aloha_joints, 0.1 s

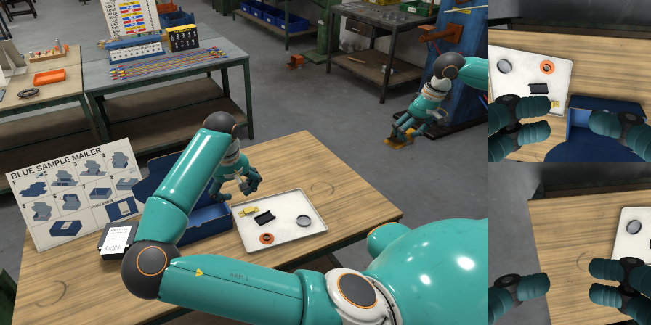R joints 109 90 -75 111 114 -88 -41, 411 -275 1163, 17 14 -97, 1 99 15, 30, tips 0 -24 130, 12 23 130, -12 23 131. L joints 100 88 -63 111 112 -92 -41, 411 280 1163, 17 -13 -98, 1 99 -14, 29, tips 0 23 130, 12 -23 131, -12 -23 131. Torso joints 486. Base. Camera -203 473 1739, 76 -27 -59, -39 -92 -7
[1.738, 1.544, -1.102, 1.933, 1.958, -1.608, -0.715, 0.23, 0.000, 0.023, 0.130, 0.012, -0.023, 0.131, -0.012, -0.023, 0.131, 1.905, 1.563, -1.313, 1.939, 1.997, -1.533, -0.715, 0.24, 0.000, -0.024, 0.130, 0.012, 0.023, 0.130, -0.012, 0.023, 0.131, 0.486, 0.000, 0.000, 0.000]

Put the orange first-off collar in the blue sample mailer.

[1.738, 1.545, -1.102, 1.933, 1.959, -1.607, -0.715, 0.23, 0.000, 0.023, 0.130, 0.012, -0.022, 0.131, -0.012, -0.022, 0.131, 1.905, 1.562, -1.313, 1.939, 1.997, -1.534, -0.715, 0.24, 0.000, -0.024, 0.130, 0.012, 0.023, 0.130, -0.012, 0.023, 0.131, 0.486, 0.006, 0.035, 0.000]
